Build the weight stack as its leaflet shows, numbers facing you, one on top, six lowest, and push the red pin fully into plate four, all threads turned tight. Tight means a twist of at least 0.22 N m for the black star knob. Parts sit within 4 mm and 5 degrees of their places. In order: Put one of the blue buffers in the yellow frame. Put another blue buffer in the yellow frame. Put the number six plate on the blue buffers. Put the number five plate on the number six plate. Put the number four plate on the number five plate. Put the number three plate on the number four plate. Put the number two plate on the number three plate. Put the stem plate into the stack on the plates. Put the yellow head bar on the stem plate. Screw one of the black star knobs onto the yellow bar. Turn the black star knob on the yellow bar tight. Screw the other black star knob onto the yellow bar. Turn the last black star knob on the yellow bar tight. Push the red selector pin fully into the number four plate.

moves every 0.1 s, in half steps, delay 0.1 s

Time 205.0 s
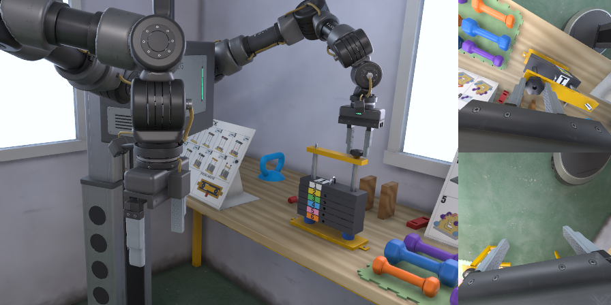C514 R475573399500600500537500593110e417488404 L592569532500600499420500560036e565476586

L498500500500508500500
L498500500500516500500
L498500500500518500500
L498500500500516500500
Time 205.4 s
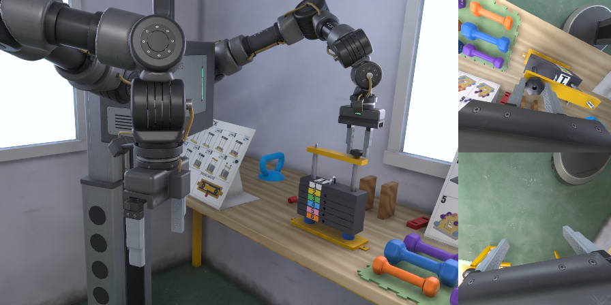C514 R475574399500600500537500593110e417488404 L592569532500600499424500565036e565476586

L498500500500512500500
hold
hold
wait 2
L498500500500504500519
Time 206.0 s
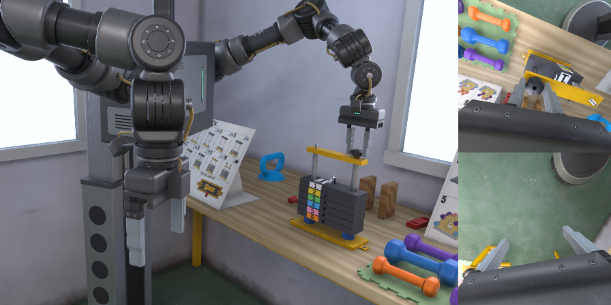C514 R475573399500600500537500593110e417488404 L592569532500600499427500568035e565475585

hold
hold
L500498502
L502494502500500500500
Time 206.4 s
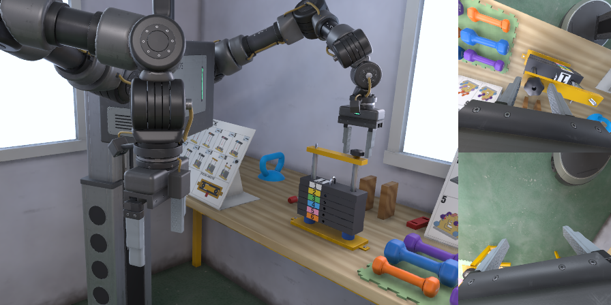C514 R475573399500600500537500593110e417488404 L592569532500600499428500569054e565475585

L502486502
L500472502500492500500
L498458504500482500500
L499450512500470500500
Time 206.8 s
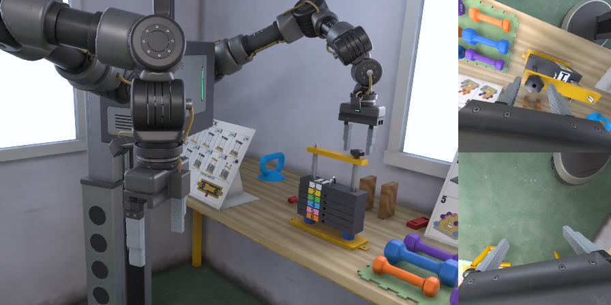C514 R475573399500600500537500593110e417488404 L592566532500600500427500568054e564474586

L497454524500456500500
L496464540500442500500
L495480554500436500500
L496490566500432500500
